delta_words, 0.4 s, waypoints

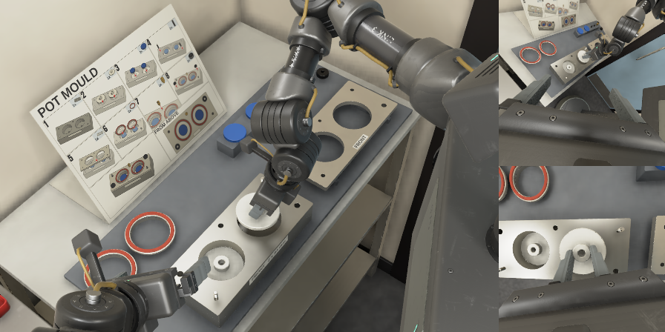R 5 1069 764, -32 94 15, 42 0 91, 31. L -128 767 437, 23 66 72, 95 -32 0, 110. Base. Camera 2001, -1 78 63, 100 1 0

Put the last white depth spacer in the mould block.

R right 2 down 9 near 1 ccw 1 close 31 L away 1 B500500500
